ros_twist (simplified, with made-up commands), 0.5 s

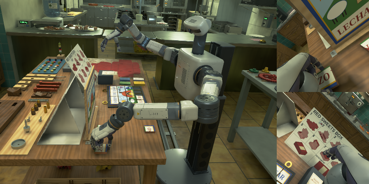R 535 -324 279, 0 0 -100, 100 0 0, 96, tips 15 -12 123, 21 106 124, 4 106 125, -13 107 122, -28 104 102. L 666 385 22, 0 0 -100, -99 15 0, 31, tips 15 -15 124, 16 -77 125, 7 -44 70, -10 -40 63, -21 -39 57. Base. Camera 718 1161 667, -24 -87 -43, -97 23 6

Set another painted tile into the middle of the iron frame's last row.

right_twist: {linear: {x: 0.000, y: 0.000, z: 0.000}, angular: {x: 0.00, y: 0.00, z: 0.00}}
right_gripper: {position: 0.096}
right_thumb: {thumb_x: 0.000, thumb_y: 0.000, thumb_z: 0.000}
right_index: {index_x: 0.000, index_y: 0.000, index_z: 0.000}
right_middle: {middle_x: 0.000, middle_y: 0.000, middle_z: 0.000}
right_ring: {ring_x: 0.000, ring_y: 0.000, ring_z: 0.000}
right_little: {little_x: 0.000, little_y: 0.000, little_z: 0.000}
left_twist: {linear: {x: -0.064, y: -0.111, z: 0.081}, angular: {x: 0.00, y: -0.03, z: 0.01}}
left_gripper: {position: 0.017}
left_thumb: {thumb_x: -0.002, thumb_y: 0.041, thumb_z: 0.012}
left_index: {index_x: -0.006, index_y: -0.041, index_z: 0.015}
left_middle: {middle_x: 0.000, middle_y: 0.000, middle_z: -0.007}
left_ring: {ring_x: 0.000, ring_y: -0.001, ring_z: -0.008}
left_little: {little_x: 0.000, little_y: -0.002, little_z: -0.008}
cmd_vel: {linear: {x: 0.000, y: 0.000}, angular: {z: 0.000}}
